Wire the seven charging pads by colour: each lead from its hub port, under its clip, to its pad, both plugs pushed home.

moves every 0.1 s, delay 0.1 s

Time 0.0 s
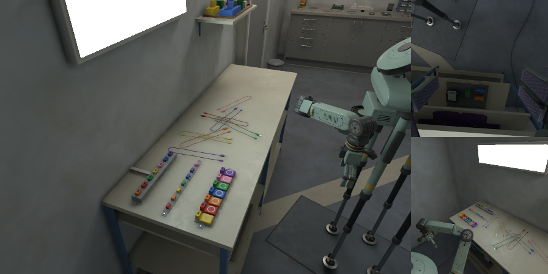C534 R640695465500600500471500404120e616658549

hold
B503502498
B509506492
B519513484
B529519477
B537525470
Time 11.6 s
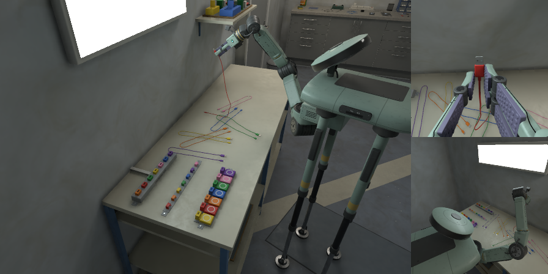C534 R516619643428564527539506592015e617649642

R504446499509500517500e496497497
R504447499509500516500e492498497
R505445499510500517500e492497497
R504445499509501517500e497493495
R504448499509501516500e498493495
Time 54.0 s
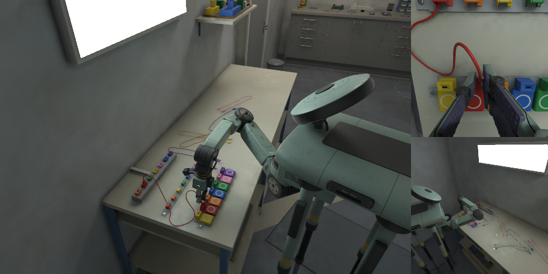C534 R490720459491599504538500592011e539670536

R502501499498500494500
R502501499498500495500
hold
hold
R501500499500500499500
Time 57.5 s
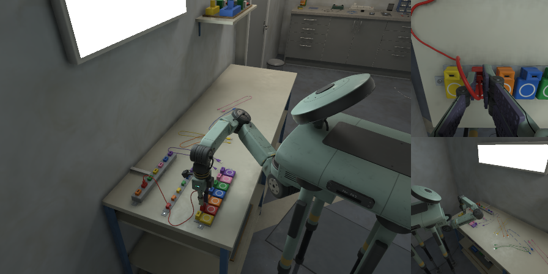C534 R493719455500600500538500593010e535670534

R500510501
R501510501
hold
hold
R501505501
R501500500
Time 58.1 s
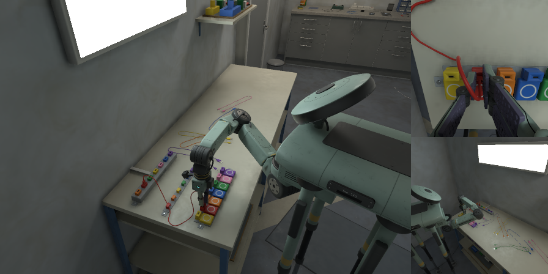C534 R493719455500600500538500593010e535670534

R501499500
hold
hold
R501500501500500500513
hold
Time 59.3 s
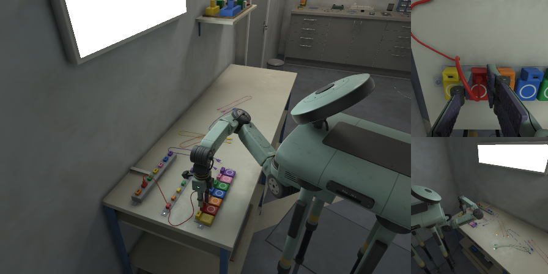C534 R493720455500600500538500593023e536670534

R500476500
R501464499
R500456499e500482492
R500452499e500481491
R501454502500502499520e502480491
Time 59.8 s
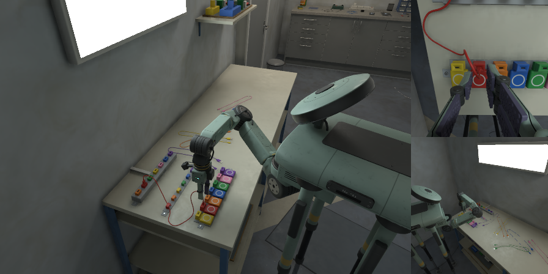C534 R493705455499600500538500593023e536663532

R505463515501510499500e515484500
R508475530501518500500
R511490543500525500500
R512502549500530500500
R513508551500531500500
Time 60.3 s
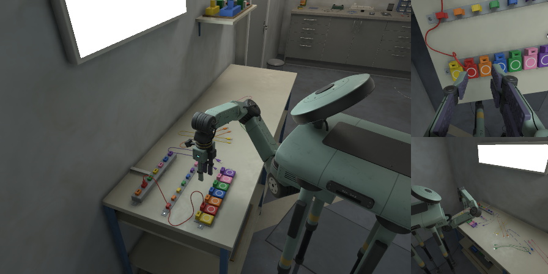C534 R496688466500600501559500581042e548657534

R514508552500531500500e549508515
R514507551500531500500e547508511
R513507551501531500500e545506507
R513508551501530499500e543505504
R514508551500530499500e541505501
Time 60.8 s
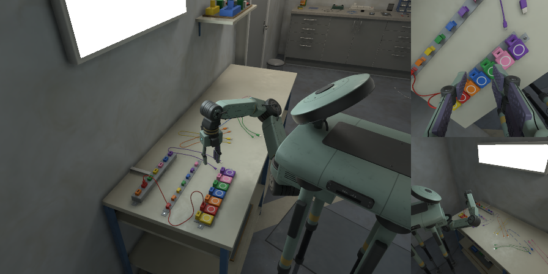C534 R503692494499600500593500536043e574661541

R514507552501531500500e539504499
R513507550501530500500
R513507551501531500500
R513508550501530500500
R513508552501531500500
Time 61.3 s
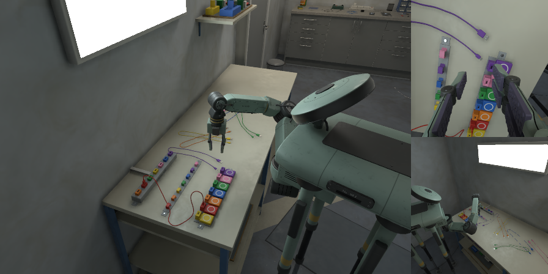C534 R510696521500600500598500480043e594663541

R513507551501531500500
R513507551501531500500e515502496
R513507552501531500500
R513508550500530501500
R513508550501530501500
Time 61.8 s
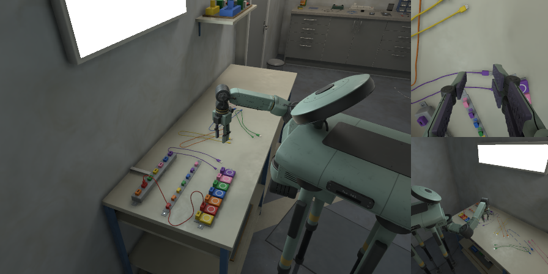C534 R517701549500600500570500429043e604663538

R512509550501530500500
R512511548501530500500
R510516542501530500500
R509522536501528500500
R506527528501526500500e498512506
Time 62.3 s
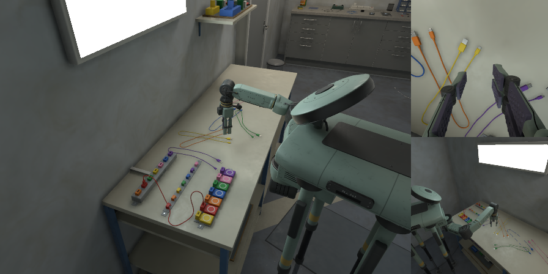C534 R524707575500600500521500402043e605664538

R504530522501524500500
R503529516501520500500
R502522510501514500500
R501512505500507500500
R500503501500502500500
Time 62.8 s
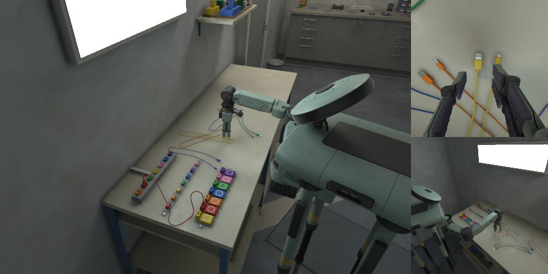C534 R527721586500600501481501402043e605670541

R500500500
R500499500
R500501500500500500482
R499507500500502501500
R499514500500503501500
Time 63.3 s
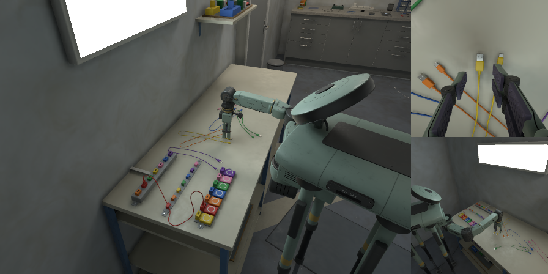C534 R527722586500600500479501402041e605670541

R500516500
R500514499500501500500
R500508500
hold
R500501500500500500488
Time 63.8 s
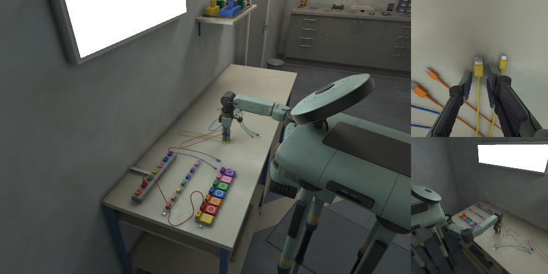C534 R527728586500600500476500403025e606673541

hold
hold
hold
R500500501
hold
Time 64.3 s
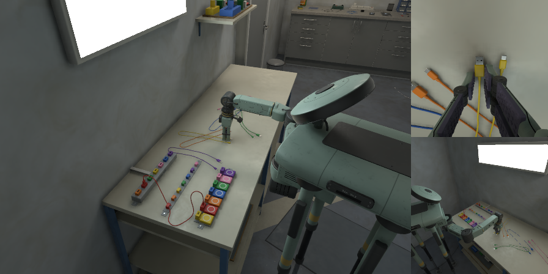C534 R527728586500600500476500403015e606673541

R500500500500500500497
R500500500
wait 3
R498489500
R496477499
R495467499500499500500
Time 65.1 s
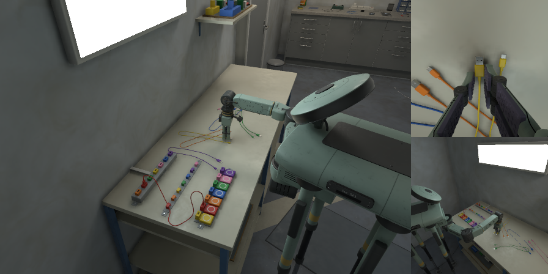C534 R526725586500600500476500403015e605672541

R495463499500498501500
R494461500502496502500
R494460499503493502500
R494454499506489503500
R495451500508485505500
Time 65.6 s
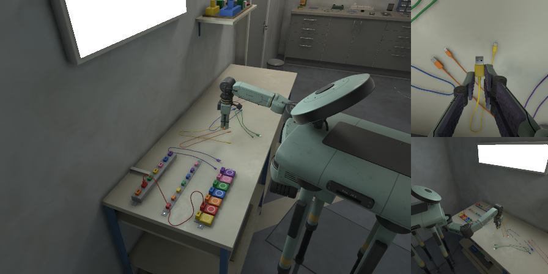C534 R523705586497600504484503401015e602663539

R496451500510481506500e506488492
R496452500511478506500e508491493
R496453500513478505500
R496453501514478505500
R496453501515478504500e504497496
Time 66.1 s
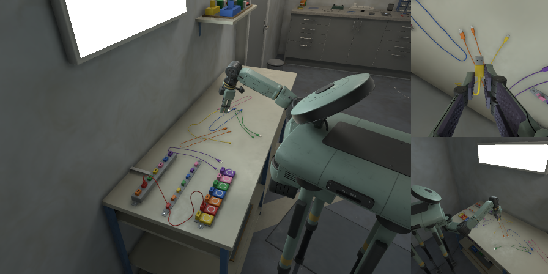C534 R521678586482596520519524405015e605656535

R495453501515478503500e500502500
R496455500516480502500e500498499
R496455500516480501500e501494497
R496455500516480501500e497499501
R495456500516479501500e495502503
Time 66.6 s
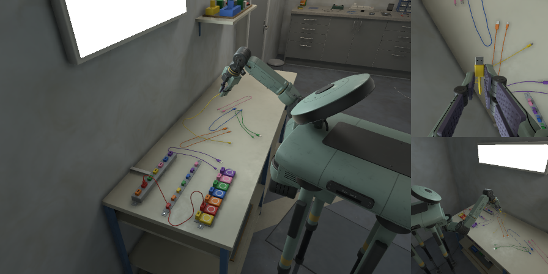C534 R519653586467587537551549430015e606654533

R496459501516480501500e497499500
R497459501517480501500
R497460500517480501500
R496462500516481501500
R496464500516482501500
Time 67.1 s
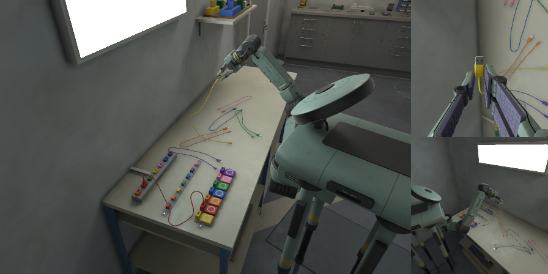C534 R517631586450574545570566471015e604652533

R496464499517482502500
R497466499517483502500
R497466500518483502500
R497467500518484502500
R497468500518485502500
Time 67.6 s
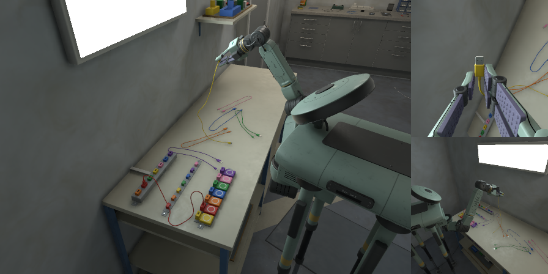C534 R515612586433557547570569516015e603650532

R497468500519485502500
R498469500520486502500
R498469499520488502500
R498468499521489502500
R497467499522489502500
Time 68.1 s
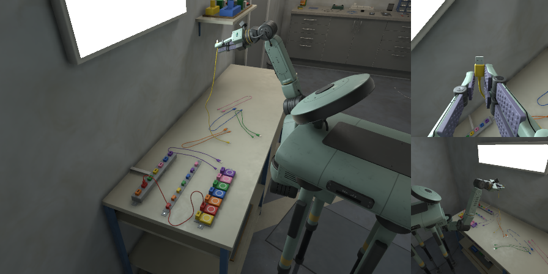C534 R514595586419538545559558556015e601650532

R497468500521490503500
R497468500522491503500
R498468500523492503500
R498468499523493503500e489500503
R498468500523494503500
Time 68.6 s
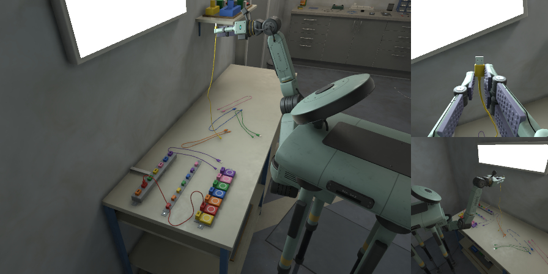C534 R513577585411517542545532584015e597649533

R497470500522496503500
R498473499520497504500
R499479499516498503500
R499486500510499502500
R499492500505500501500
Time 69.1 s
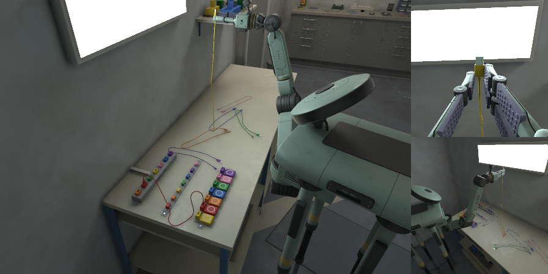C534 R512564585408499538538502592015e591648533

hold
hold
hold
hold
hold
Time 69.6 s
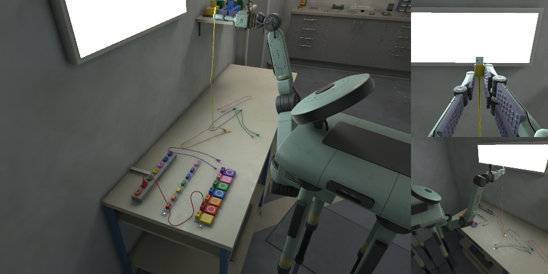C534 R512562585408497538538500592015e591647533

hold
hold
hold
hold
hold
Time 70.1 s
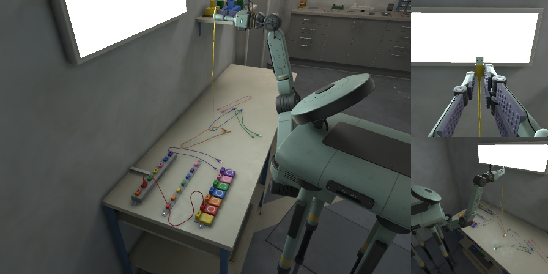C534 R512562585408497538538500592015e591647533

hold
hold
hold
hold
hold
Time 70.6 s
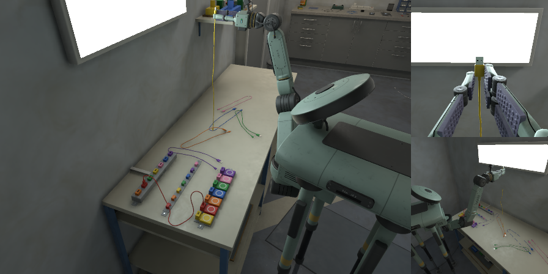C534 R512562585408497538538500592015e591647533

R499506503498502498500
R497514507496504494500
R496520510494506492500
R495523511492508490500
R495525512492509490500
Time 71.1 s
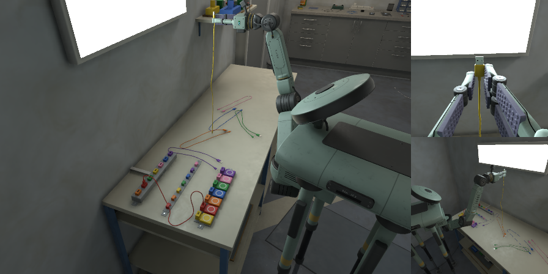C534 R510569588411508544544503590015e591646532

R495524512492510490500
R496525513493511491500e492496499
R496524512493511491500e488499501
R496525512494511491500e487501502
R496524512495512492500e487501503
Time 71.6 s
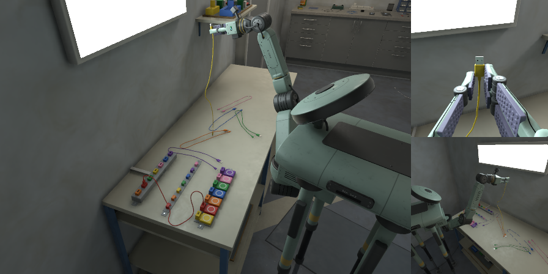C534 R508582595424529558561505579015e588643531

R496524512495513492500e486503503
R496522513496513493500e485503504
R497511512500511496500e486504504
R500497510504509500500e489503503
R504477506508504505500e496500500
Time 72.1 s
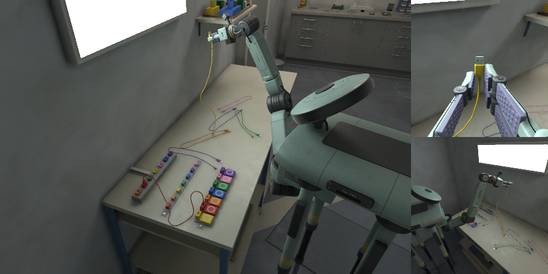C534 R506591602441539571577501563015e581645533

R507461502511498509500
R509454501513496511500
R509455501513496511500
R507463500512497509500
R505473500509498507500
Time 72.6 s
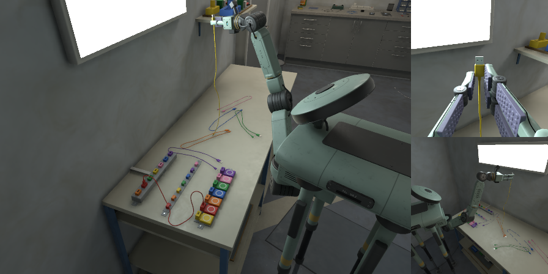C534 R510571603435514574575501566015e581643532

R502485500505499504500
R500494500
hold
hold
hold
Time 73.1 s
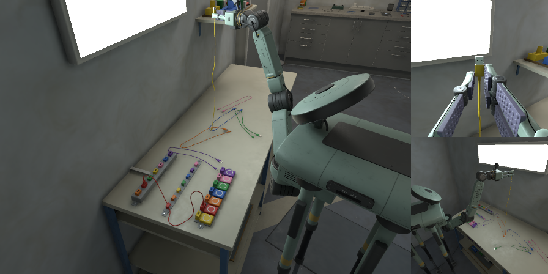C534 R511566603433507574574500567015e581643531

hold
hold
hold
hold
hold
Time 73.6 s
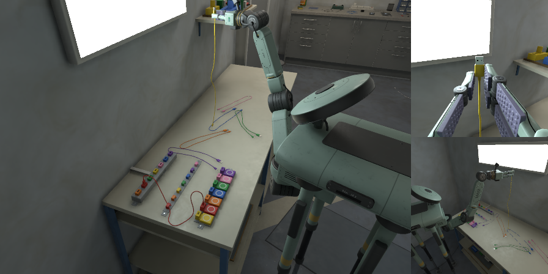C534 R511566603433507574574500567015e581643531

hold
hold
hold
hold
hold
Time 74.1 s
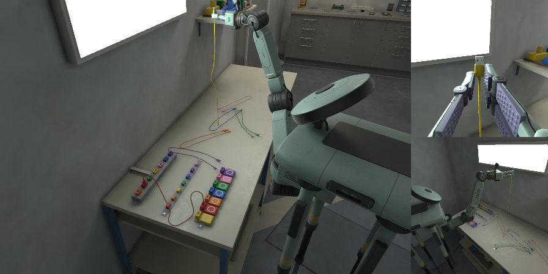C534 R511566603433507574574500567015e581643531

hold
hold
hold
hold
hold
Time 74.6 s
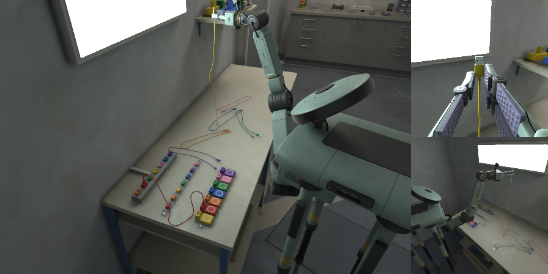C534 R511566603433507574574500567015e581643531

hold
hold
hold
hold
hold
